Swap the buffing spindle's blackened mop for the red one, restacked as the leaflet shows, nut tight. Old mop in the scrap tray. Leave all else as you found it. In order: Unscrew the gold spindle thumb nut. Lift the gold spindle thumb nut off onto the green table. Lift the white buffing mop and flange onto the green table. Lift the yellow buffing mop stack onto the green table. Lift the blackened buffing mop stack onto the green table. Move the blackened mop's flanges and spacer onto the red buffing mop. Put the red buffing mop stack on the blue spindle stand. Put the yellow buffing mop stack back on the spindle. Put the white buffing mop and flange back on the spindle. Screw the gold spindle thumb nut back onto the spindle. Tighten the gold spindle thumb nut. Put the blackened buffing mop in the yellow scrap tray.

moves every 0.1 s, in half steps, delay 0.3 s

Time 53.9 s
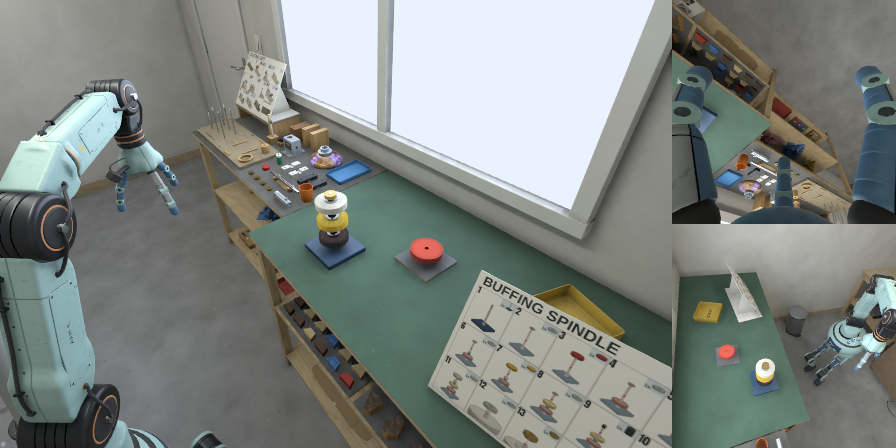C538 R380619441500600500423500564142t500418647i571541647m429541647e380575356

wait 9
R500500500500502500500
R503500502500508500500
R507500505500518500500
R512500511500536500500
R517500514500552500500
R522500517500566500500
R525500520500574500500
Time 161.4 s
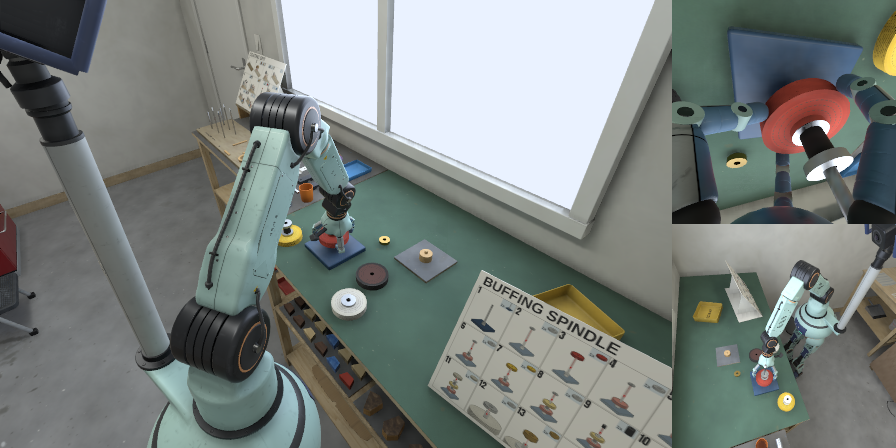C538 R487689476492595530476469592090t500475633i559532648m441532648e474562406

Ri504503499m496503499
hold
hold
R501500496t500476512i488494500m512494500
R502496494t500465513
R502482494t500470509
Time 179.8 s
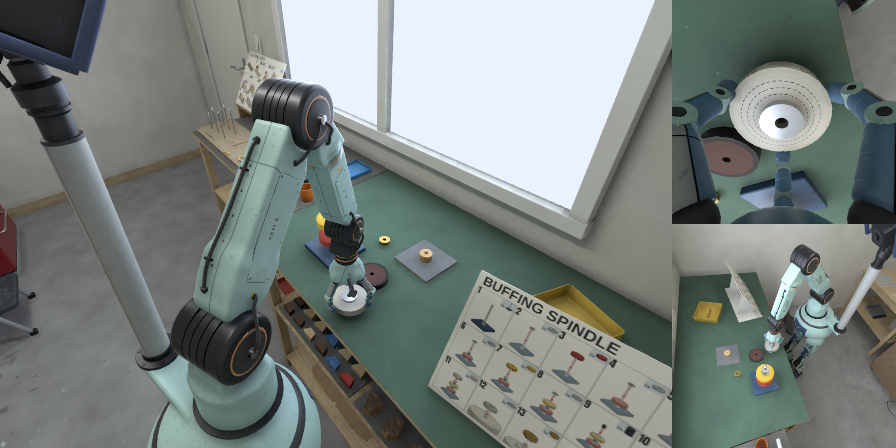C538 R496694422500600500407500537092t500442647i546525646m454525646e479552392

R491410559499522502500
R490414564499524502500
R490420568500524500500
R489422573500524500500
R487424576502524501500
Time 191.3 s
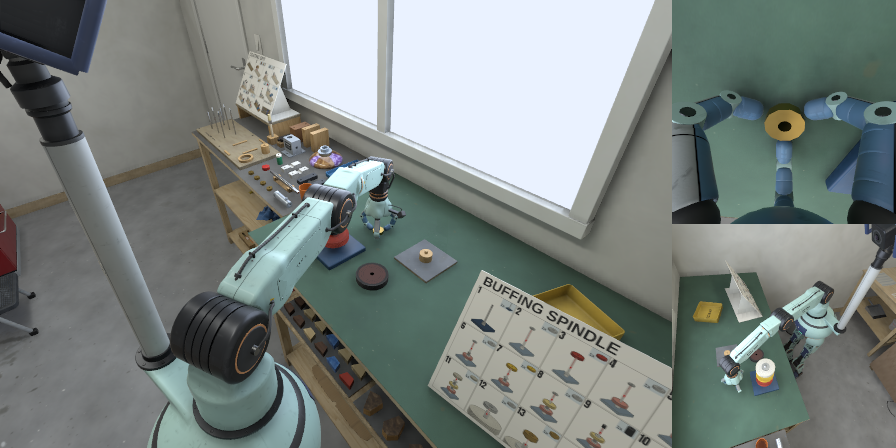C538 R524704502500600500407500464045t500470633i526515633m474515632e487622425

Rt500506500m504497500
Rt500504500i495497500m504497500
Rt500498500i500500499
Ri499499499m501500500
Rt500504497i492495495m506497496
Rt500509495i486492492m512493493
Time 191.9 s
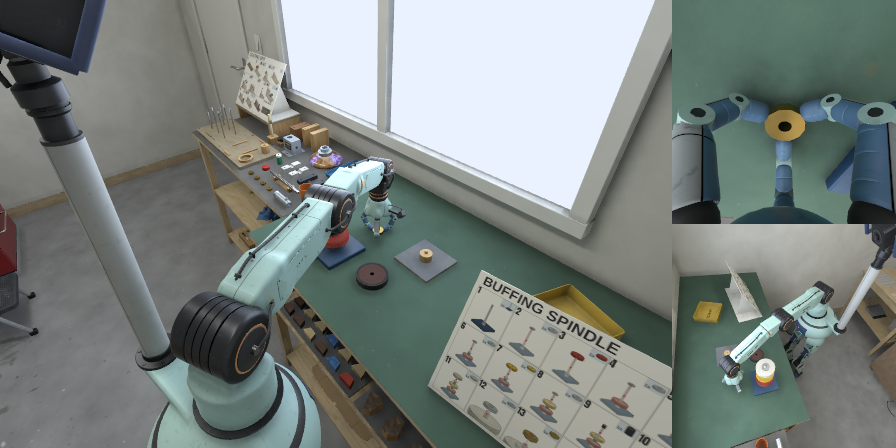C538 R524704502500600500407500464033t500476633i522513633m478512633e487622425

Rt500508496i488494493m510494494
Rt500508496i488493493m511494494
Rm511495494
hold
hold
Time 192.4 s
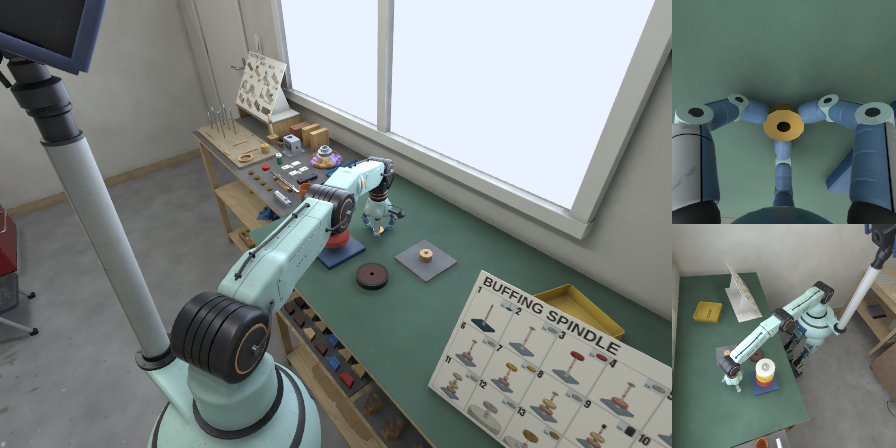C538 R523704502500600500407500464031t500476632i520512632m480511631e487623425

R500492500
R500480500
R500460500500494500500
R498440499500490500500
R493418495500484500500t500508495i487493492m512494493
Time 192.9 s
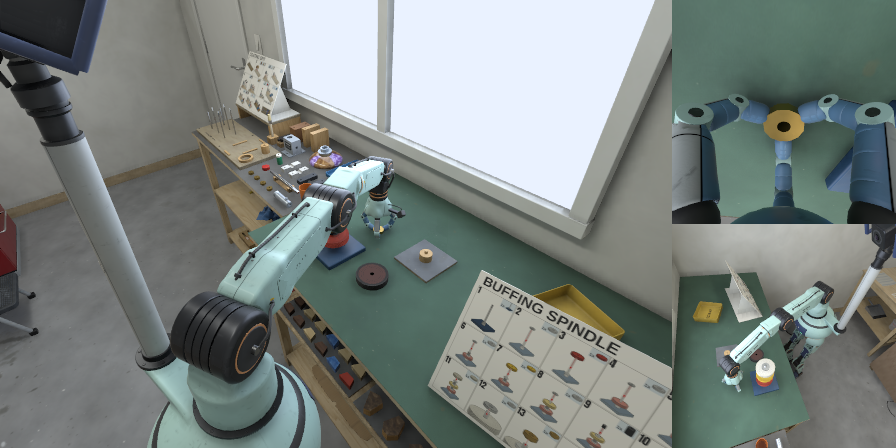C538 R524703502500600500407500464031t500476632i520511632m480511631e487622425

R490404493500480500500t500510495i485492491m513494492
R484398491499476502500t500511494i484491489m515493491
R479400488499476502500
R471402485500474500500
R462404481500472500500t500510495i484491490m514493492
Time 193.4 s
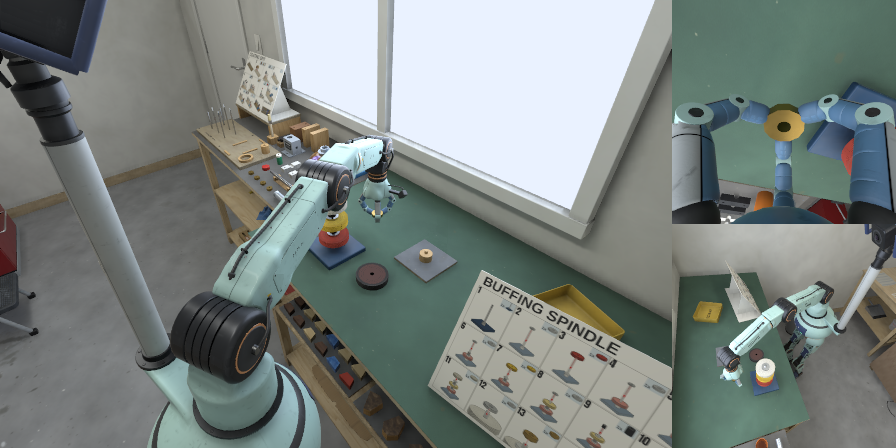C538 R522683501500600501412501452030t500477631i520512632m480511631e486606424

R453410477499472502500
R446414473499474502500
R438424467498474499500
R428436463498474499500
R421452463499476502500
